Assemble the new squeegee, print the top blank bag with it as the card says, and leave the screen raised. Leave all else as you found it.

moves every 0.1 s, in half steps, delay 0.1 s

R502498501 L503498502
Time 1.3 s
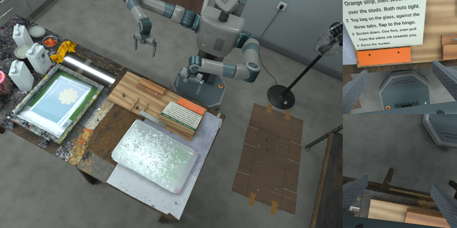C563 R486863555500600500592500462128e458809634 L559847472500600500408500538128e643792475

B505498500
B516494500
B530489500
B539486500
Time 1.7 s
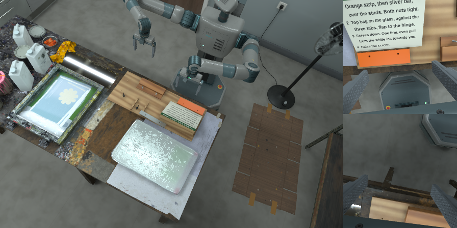C563 R482863551500600500592500462128e454809629 L555847468500600500408500538128e639793470

B541485500
B535487500
B522492500
hold
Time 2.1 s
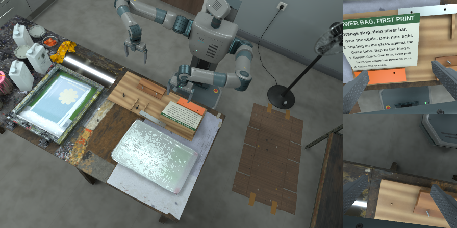C563 R470864538501600501592500462128e443810618 L543848455501600501408500538128e629792458

L510492507
hold
hold
hold
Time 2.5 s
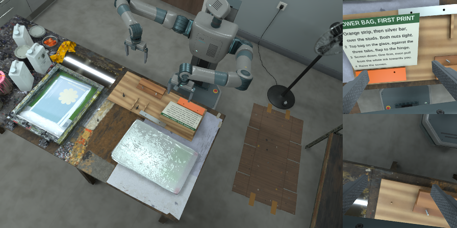C563 R472863540500600500592500462128e444810618 L545847457500600500408500538128e629792459

hold
hold
hold
hold
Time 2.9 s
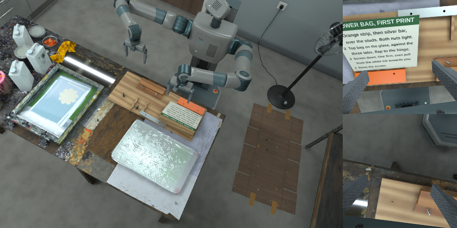C563 R471863539500600500592500462128e443810618 L544847456500600500408500538128e629792459

hold
hold
R540506477497516501490 L546498493
R579514455494532498500 L591498484
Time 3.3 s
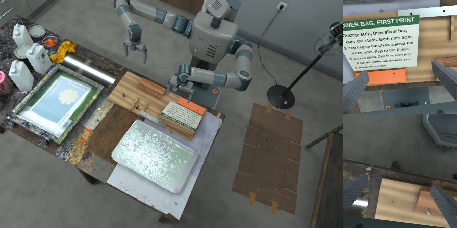C563 R472864538500600500592500460120e443809617 L545848456500600500408500538128e630792458

R609520436492544497500e506438420 L628498476
R618520430491548496500e512432411 L637500473
R615522431491550496500e518432399 L635500476
R614524432491550496500e524434390 L631500478
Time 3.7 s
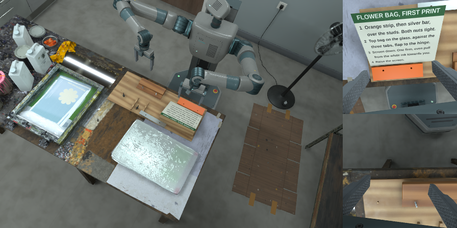C563 R491867527500600495577496437118e445797602 L567848451500600500408500538128e652794454

R614524432489550495500e532436382 L631504478
R615524431489548495500e541436376 L632506477
R616522429489548495500e549440369 L633508475
R616522429489548495500e559444364 L633510475
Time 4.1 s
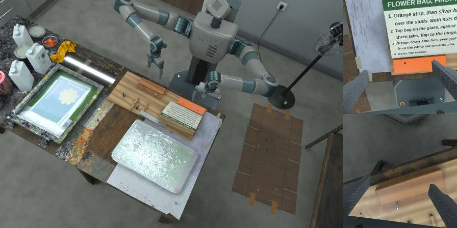C563 R510872515500599490556491417118e452786581 L590849447500600500408500538128e673797454

R615522431489550495500e570450362 L633510475
R615524431489550495500e580456361 L634512478
R613524430489548495500e592462362 L632510477
R613522430491548496500e600468365 L631510478
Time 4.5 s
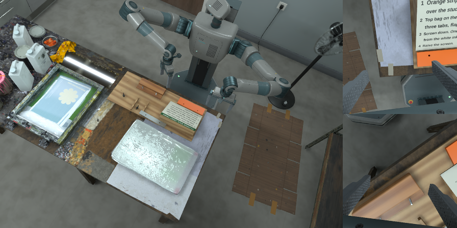C563 R529876503498599484529485405118e465777557 L613851443500600500408500538128e694802458

R612522431491548496500e608476370 L631510478
R612522431489548495500e613484376 L631510478
R611524433489548495500e617490386 L631510475
R609522432489548495500e621496394 L624508478
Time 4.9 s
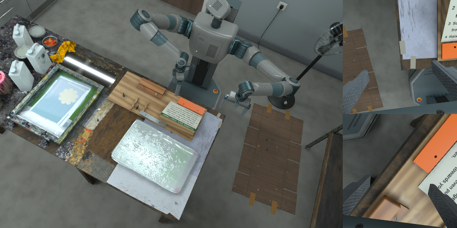C563 R548880491495598480500480402118e485773536 L635853438499600500408499538128e713807466

R608524434489550495500e625504402 L587506487
R608524434489550495500e629510411
R608524434489548495500e630516419
R601522438491546496500
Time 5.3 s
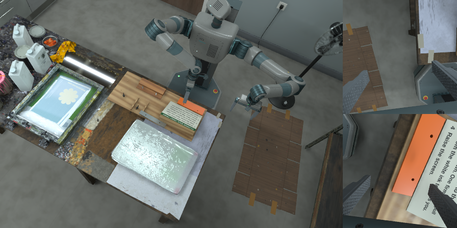C563 R567885479490597477471475407118e507773520 L647854436500600500408500538128e721810470

R573514458492532497500
hold
R509500497
hold
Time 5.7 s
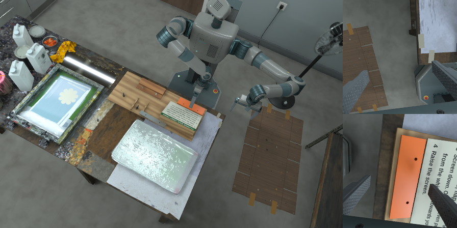C563 R577887473488596476458473413118e518775514 L647854436500600500408500538128e720810470

hold
hold
hold
hold
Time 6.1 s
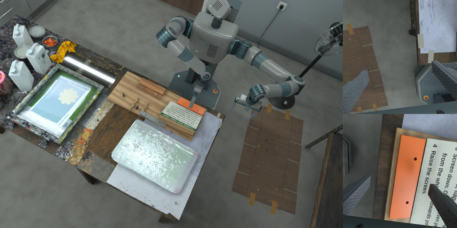C563 R577887473488596476458473413118e518775514 L646854436500600500408500538128e720810470

R498496503 L499496504
hold
hold
hold
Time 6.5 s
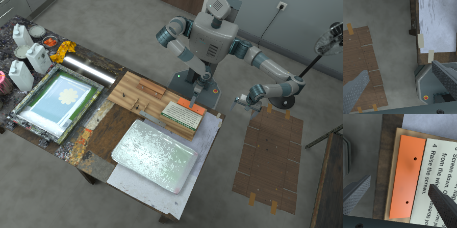C563 R577887473488596476458473413118e518775514 L646854436500600500408500538128e720810470

R498516503496500502500
R496534502493500503500
R496548502489500505500
R497548501489500505500
R499540502
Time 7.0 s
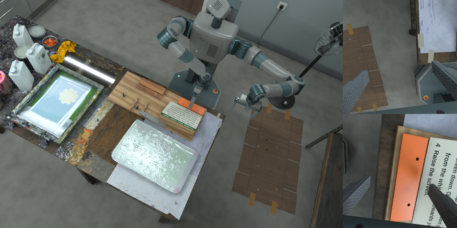C563 R576893473486595472459469414118e521777511 L646854436500600500408500538128e720810470

R501530503
R501520506e511512491
R500514510
R502504511504500498500
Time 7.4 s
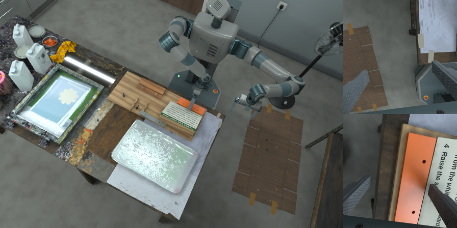C563 R576898473485594470459466415118e524780510 L646854436500600500408500538128e720810470

R505498513511500495500
R505490513521500490500
R505484513529500486500
R504482512534500482500
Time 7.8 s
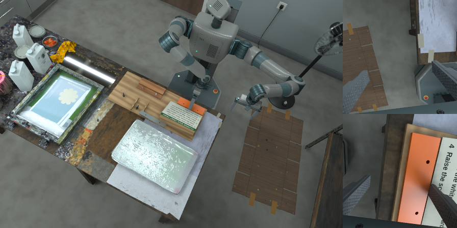C563 R577898475488597477458474413118e519781510 L647854436500600500408500538128e720810470

R504482512535500480500
R503484509530500484500
R502490508523500487500
R501494506
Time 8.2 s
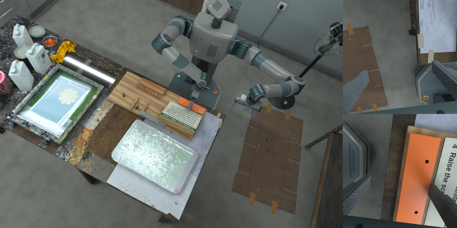C563 R578895476498600496457496410118e510787510 L646854436500600500408500538128e720810470

hold
hold
hold
R499498502500500500460
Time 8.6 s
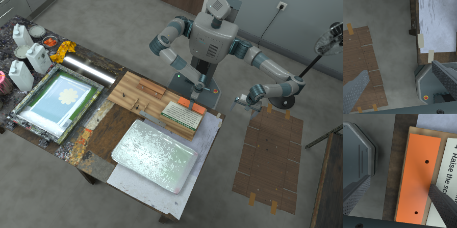C563 R578895477500600500457500410118e509789510 L647854436500600500408500538128e720810470

R499498502500500500460
R499498502500500500460
R499500502500500500460
R499500502500500500469
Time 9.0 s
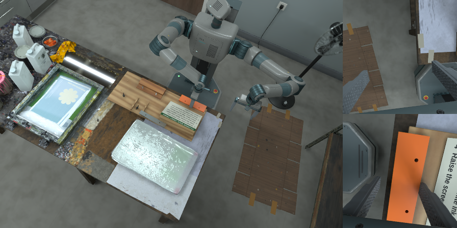C563 R578894476500600500457500410055e509789510 L646854436500600500408500538128e720810470

hold
hold
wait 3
R499486502
R498468503e502480508
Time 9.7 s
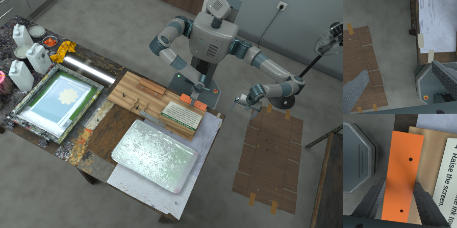C563 R578895476500600500457500410056e509789510 L646854436500600500408500538128e720810470

R493438503
R484416501
R464404500500502500500
R441404494500510500500
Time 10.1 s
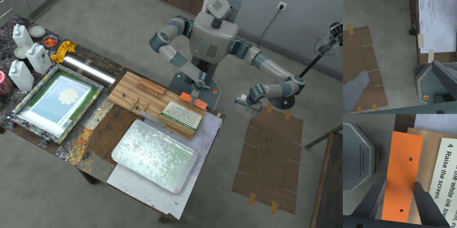C563 R576884476500600500457500410056e506782514 L647854436500600500408500538128e720810470

R425422493500532500500
R418446492500556500500e456466547
R418472492500584500500e466468542
R419486491500602500500e476470539
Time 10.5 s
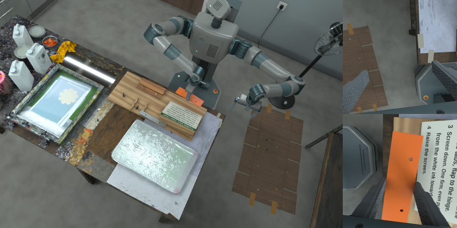C563 R564872475500600500438500421056e498776523 L646854436500600500408500538128e720810470

R421494492500612500500e480472537
R420496494500614500500
R418496492499614502500
R418498492501614503500
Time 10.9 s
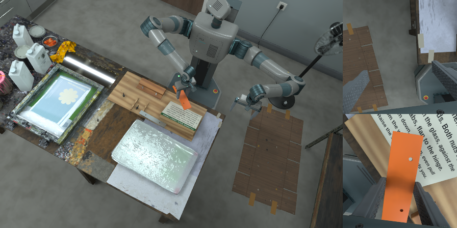C563 R550871473501600500403501476056e494770530 L647854436500600500408500538128e721810470

R421498492499616502500e479492524
R421498492500616500500e462510520
R420498494500616500500e449526518
R418498492500614500500e447532517
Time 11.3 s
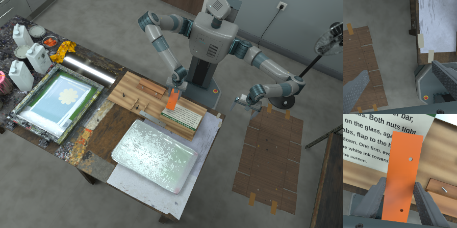C563 R537871471501600500410500544056e488770535 L647854436500600500408500538128e721810470

R420498494499614502500e449534518
R421498492499616502500e449538518
R421498492500616500500e454536517
R421498492500616500500e454538517
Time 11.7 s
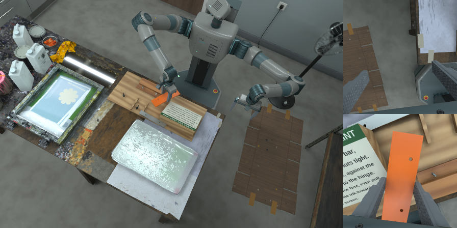C563 R523871470500600500458500591056e479776539 L646854436500600500408500538128e721810470

R418500492500612500500e464526517
R420504494500606500500e468526515
R418516492500586500500e468534512
R415528493499564502500e467540509
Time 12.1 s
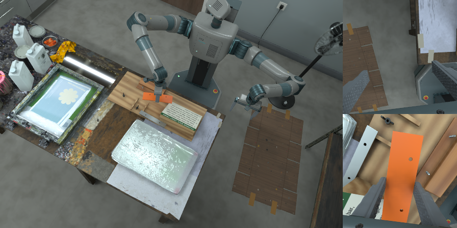C563 R509872468501600500523500597056e473781542 L646854436500600500408500538128e721810470

R414546492499536502500
R418552492e466556501
R443540495
R470522499500502500500
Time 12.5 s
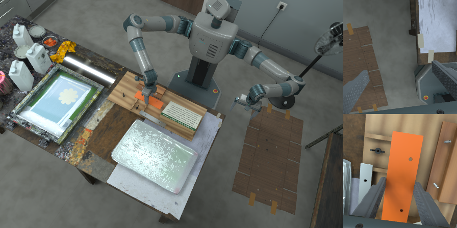C563 R495880466500600500544500590056e466789544 L646854436500600500408500538128e721810470

R492504502
hold
hold
hold
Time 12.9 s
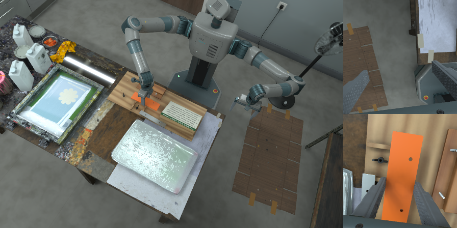C563 R493881466500600500544500590056e466790544 L646854436500600500408500538128e721810470

L499498502
R503498517
R507500543
R510500570
R512500586
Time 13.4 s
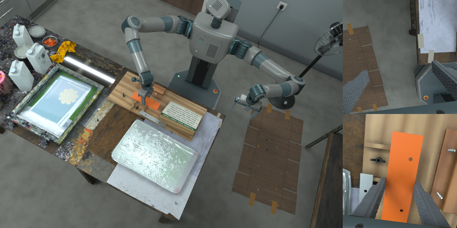C563 R493882469500600500544500590056e464789548 L646854436500600500408500538128e721810470

R514500589
R514502589
R513506577
R509514557501498498500
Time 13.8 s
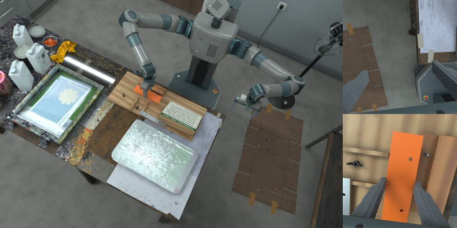C563 R496882484500600499544501590056e459787558 L646854436500600500408500538128e721810470

R505518535e483522515
R502518518e484532501
R502516508e488530497
R501514503
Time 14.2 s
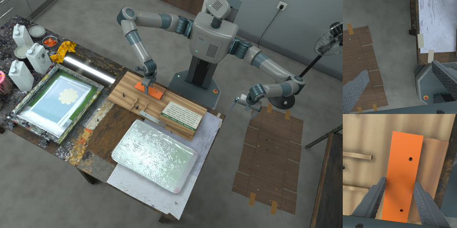C563 R496885490500600500543500590056e456791560 L646854436500600500408500538128e721810470

R501512503
R501512503
R501512503
R499510502
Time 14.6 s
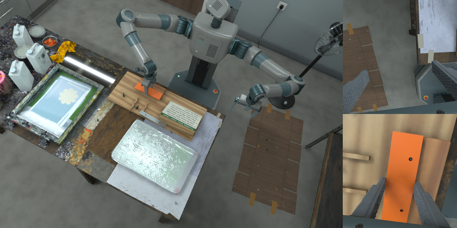C563 R497888490500600500543500590056e455793560 L646854436500600500408500538128e721810470

R500506500
hold
hold
R501498503
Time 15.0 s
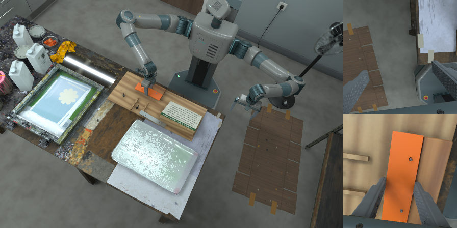C563 R497889490500600500543500590056e455793560 L646854436500600500408500538128e721810470

hold
hold
hold
R501498503500500500513
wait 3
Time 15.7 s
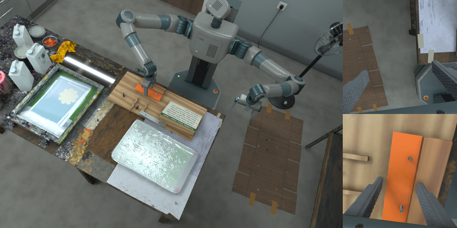C563 R497889490500600500543500590069e455793560 L646854436500600500408500538128e721810470

R499496502
R499486502
R501472496500500500479
R505460475
R510458446
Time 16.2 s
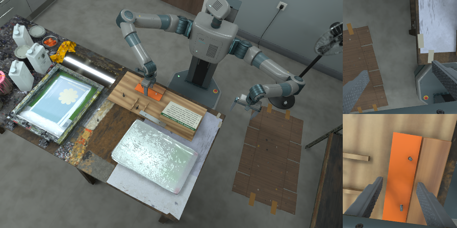C563 R497887490501600500543500590047e456792560 L646854436500600500408500538128e721810470

R515468414499502502500
R521482388
R524492376
R526494370500502500500
